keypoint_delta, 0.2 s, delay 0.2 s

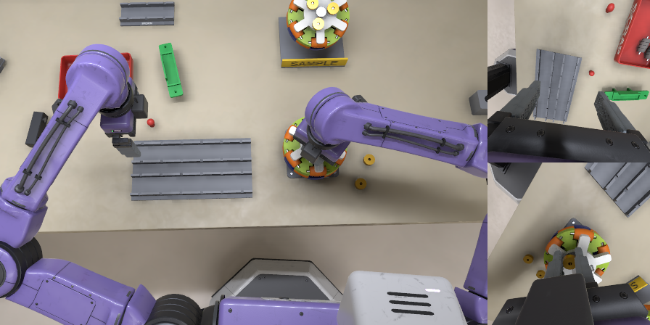R 148 864 275, 0 100 0, -79 0 61, 23. L -216 786 305, 0 100 0, -3 0 100, 94. Base. Camera 963, 0 96 29, 100 0 0

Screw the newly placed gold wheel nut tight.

R500500502503500482495500517 L500500500 B500500500
